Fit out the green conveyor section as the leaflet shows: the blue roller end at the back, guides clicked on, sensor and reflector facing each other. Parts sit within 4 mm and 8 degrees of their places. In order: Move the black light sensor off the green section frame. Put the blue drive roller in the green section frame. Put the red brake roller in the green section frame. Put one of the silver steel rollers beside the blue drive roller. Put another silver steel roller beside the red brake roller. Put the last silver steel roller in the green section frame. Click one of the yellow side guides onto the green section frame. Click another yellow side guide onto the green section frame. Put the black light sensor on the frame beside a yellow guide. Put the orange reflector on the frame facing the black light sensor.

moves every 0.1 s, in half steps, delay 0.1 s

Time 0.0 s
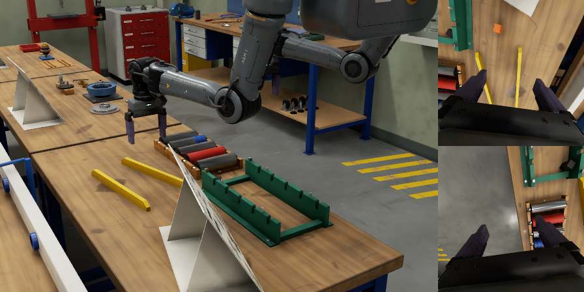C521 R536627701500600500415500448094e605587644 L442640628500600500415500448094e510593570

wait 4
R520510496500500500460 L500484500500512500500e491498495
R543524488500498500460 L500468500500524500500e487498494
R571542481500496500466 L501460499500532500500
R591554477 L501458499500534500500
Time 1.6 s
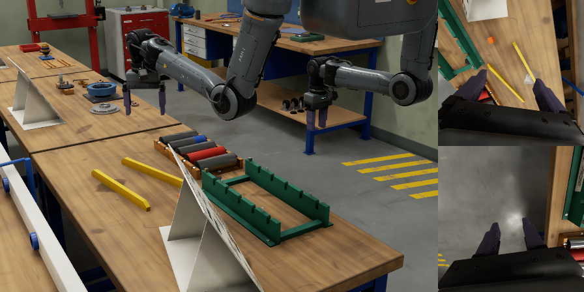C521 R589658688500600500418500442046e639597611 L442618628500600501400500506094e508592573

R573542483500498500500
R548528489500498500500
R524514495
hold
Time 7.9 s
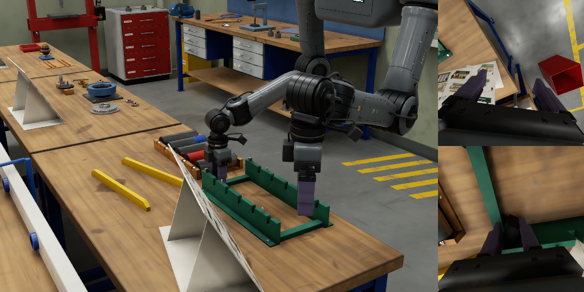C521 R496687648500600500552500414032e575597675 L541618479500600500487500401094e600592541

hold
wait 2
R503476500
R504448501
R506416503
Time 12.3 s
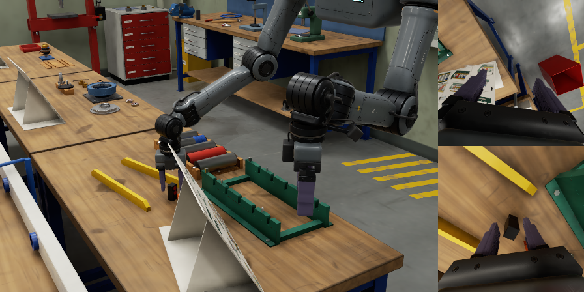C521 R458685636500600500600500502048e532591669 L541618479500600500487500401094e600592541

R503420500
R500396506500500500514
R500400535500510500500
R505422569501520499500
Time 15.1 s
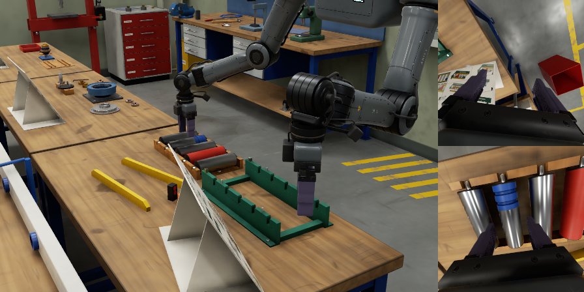C521 R463679740500600500552500415062e534587699 L541618479500600500487500401094e600592541

R499554501
R500548500
R500534500501502501500
R500520500
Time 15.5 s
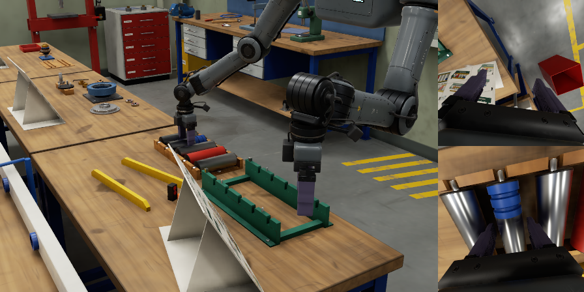C521 R463689740500600500552500415062e527582702 L541618479500600500487500401094e600592541

R500508500500500500500
hold
R500498500500500500476
hold
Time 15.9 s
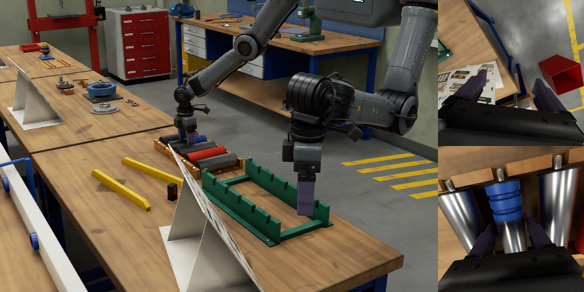C521 R463690740500600500552500415062e525581703 L541618479500600500487500401094e600592541

hold
hold
hold
hold
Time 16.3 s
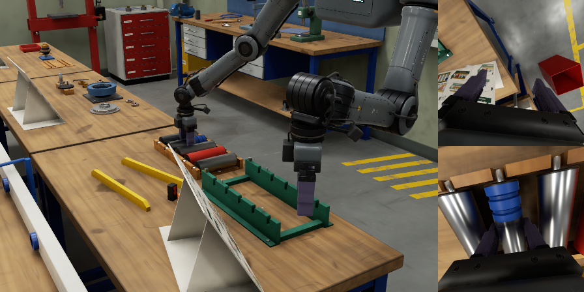C521 R463690740500600500552500415049e526582703 L541618479500600500487500401094e600592541

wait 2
R499476499
R500448497
R505422491500494500500
R510402480500486500500
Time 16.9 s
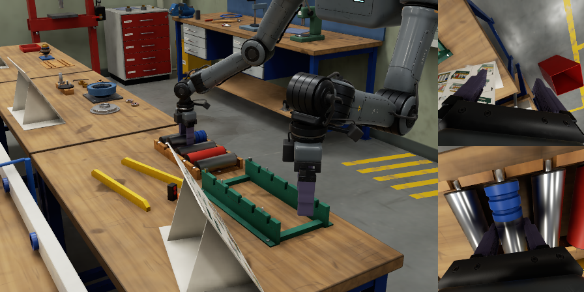C521 R464680739500600500553500416049e535588699 L541618479500600500487500401094e600592541

R528414452500470500500
R547440419500452500500
R562470394499440499500
R564486385499434499500
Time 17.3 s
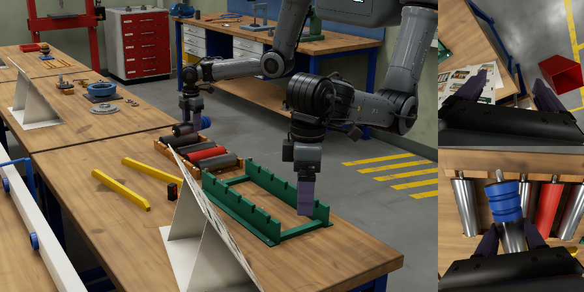C521 R473666723500600501578501437049e552595686 L541618479500600500487500401094e600592541

R563494384499432499500
R563500384499432499500
R563502384499432499500
R563500384499432499500
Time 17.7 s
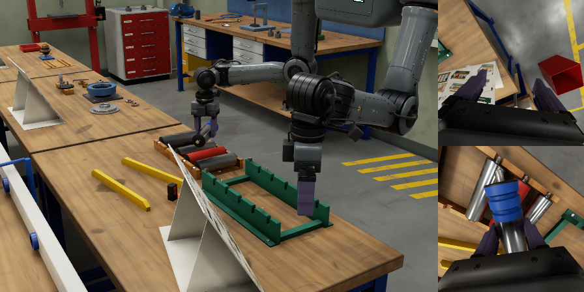C521 R488666698500600501599500483049e569597676 L541618479500600500487500401094e600592541

R563500384500434500500
R563500384500434500500
R564500382499432499500
R561500383499432499500
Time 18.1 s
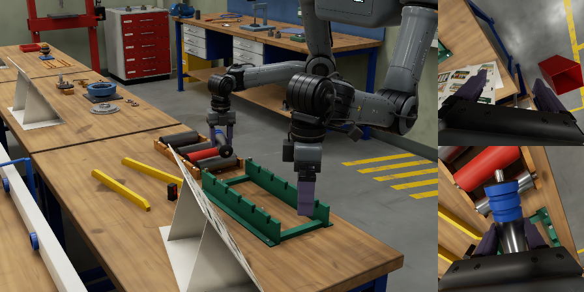C521 R502666673500600501594500533049e584595680 L541618479500600500487500401094e600592541

R562500381499432499500e524486554
R564500382499432499500e504488555
R564500380497432497500
R564502382497432497500
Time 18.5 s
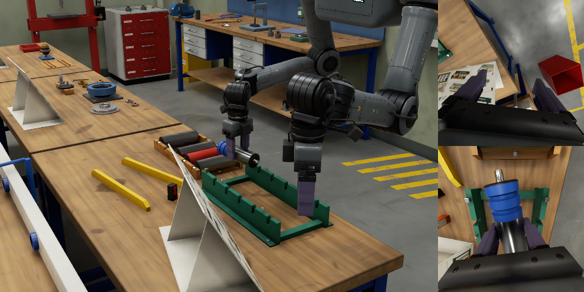C521 R516666647500600501566499575049e585592693 L541618479500600500487500401094e600592541

R565500381499434499500
R565500384499434499500
R565500384499432499500
R565500384499432499500
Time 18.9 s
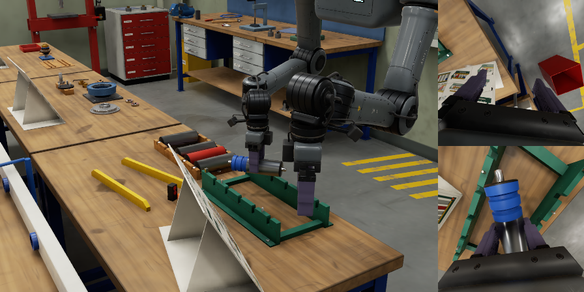C521 R531666622500600501521499598049e571594694 L541618479500600500487500401094e600592541

R565502384499432499500
R565504384499432499500
R563510387500434500500
R562518391500438500500
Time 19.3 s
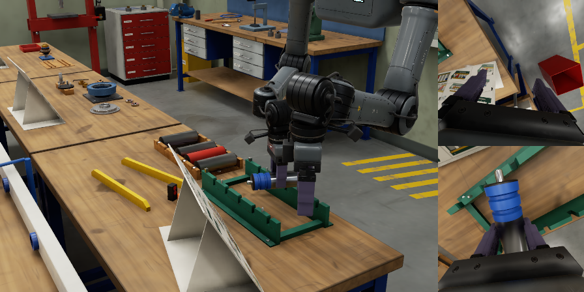C521 R545667597500600501471499596049e558597678 L541618479500600500487500401094e600592541

R546526417499452499500e454496426
R529532451500472497500e465494452
R512526481501488499500e479496475
R503510494500496500500e491498495
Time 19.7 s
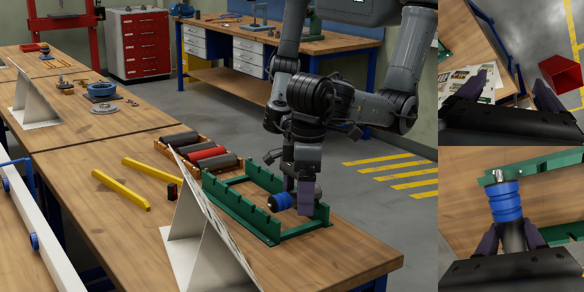C521 R552673584500600501449499586049e550596666 L541618479500600500487500401094e600592541

Re499500501
hold
hold
R499510501
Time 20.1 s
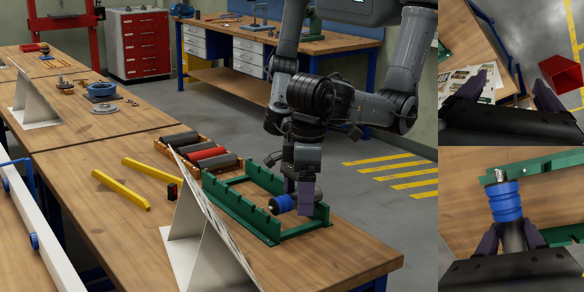C521 R552674584500600500448500586049e549596666 L541618479500600500487500401094e600592541

R500528500500498500500
R497536500
R497536500
R500532500
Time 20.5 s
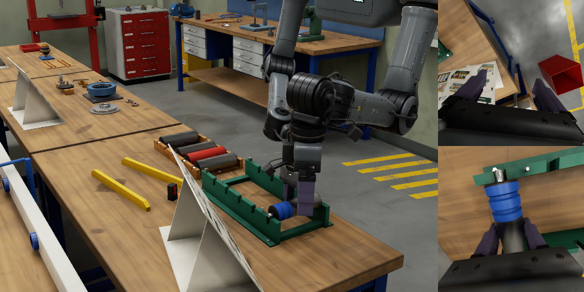C521 R552682584500600501448500585049e545595664 L541618479500600500487500401094e600592541

R501526501
R499516501
hold
R500500500
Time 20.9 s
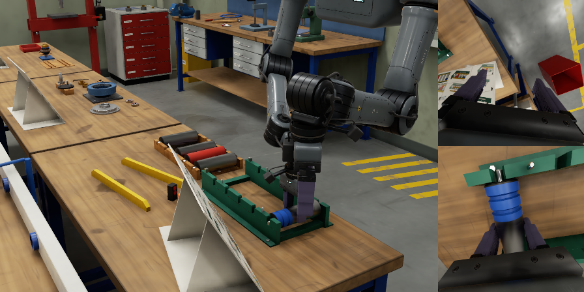C521 R552685584499600500448500585049e543594663 L541618479500600500487500401094e600592541

hold
R501502501501500499513
hold
hold
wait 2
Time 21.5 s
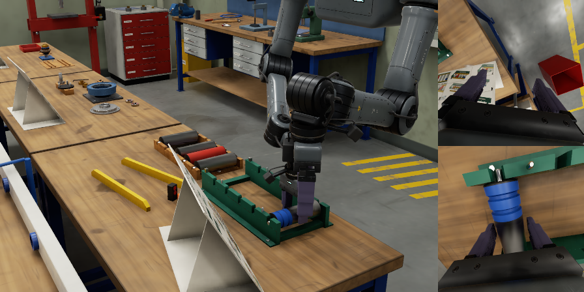C521 R552686585500600500448500585062e543594663 L541618479500600500487500401094e600592541

hold
R500476500
R497450506500504500500
R483436531500524500500
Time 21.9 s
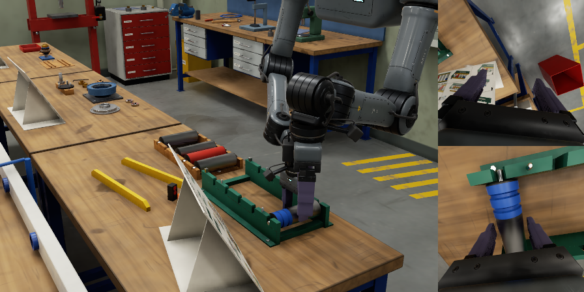C521 R552680585500600500449500586062e545595665 L541618479500600500487500401094e600592541

R465434562500546500500e565512581
R449452594500566500500
R440474613501580501500
R435490616501584501500
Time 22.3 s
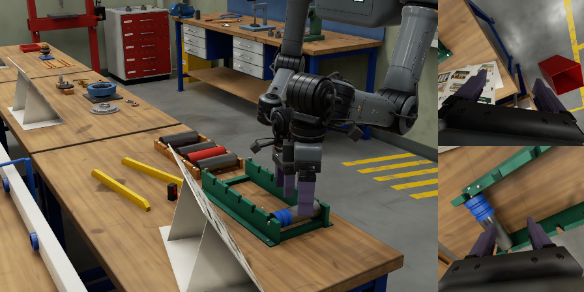C521 R540669606500600500500500600062e559596685 L541618479500600500487500401094e600592541

R436498615501584501500
R436500615500584500500
R436500615500584500500
R437500613501582501500
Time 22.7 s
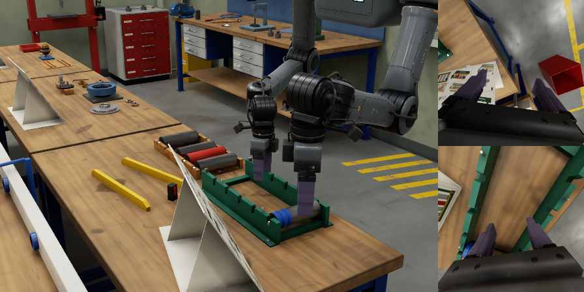C521 R528669628501600499554500584062e574593698 L541618479500600500487500401094e600592541

R436500612501582501500
R434500613501584501500
R437500613501584501500
R436498615501584501500
